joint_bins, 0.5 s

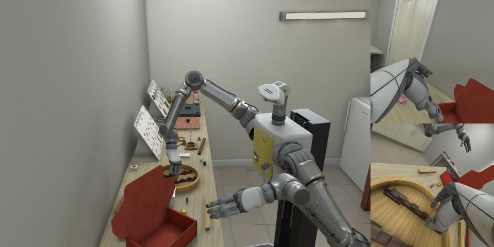R joints 120 56 -143 107 -157 -30 -129, 537 -181 54, 16 14 -98, -13 98 12, 18, tips 15 26 134, 16 76 135, 7 46 78, -11 44 71. L joints -11 62 51 130 -112 63 -107, 479 433 308, 70 -51 -50, -69 -67 -28, 104, tips 9 10 133, 25 -112 135, 6 -113 135, -11 -113 131. Torso joints 675. Base. Camera 752 1268 948, -18 -91 -37, -98 20 -2

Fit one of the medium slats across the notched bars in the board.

144 107 148 143 117 125 113 48 128 128 128 128 128 128 128 129 130 128 128 128 128 128 128 128 128 128 128 255 128 128 128 128 128 128 128 128 128 128 128 128 128 128 128 128
